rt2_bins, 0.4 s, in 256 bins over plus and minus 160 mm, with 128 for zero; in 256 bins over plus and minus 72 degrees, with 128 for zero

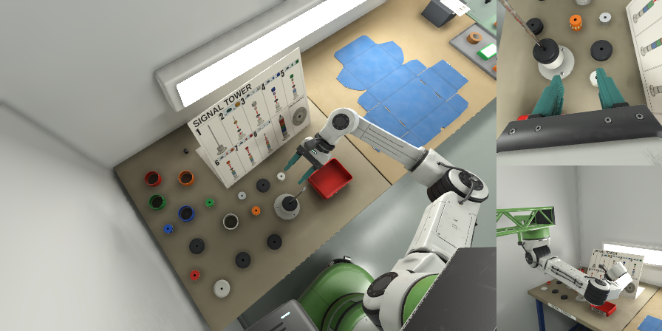R 659 -159 80, 1 71 -70, 100 -1 0, 52. Base. Camera 602 138 860, 22 -25 -94, -70 -72 2

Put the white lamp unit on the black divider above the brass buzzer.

0 148 125 124 128 128 128 139 128 128 128
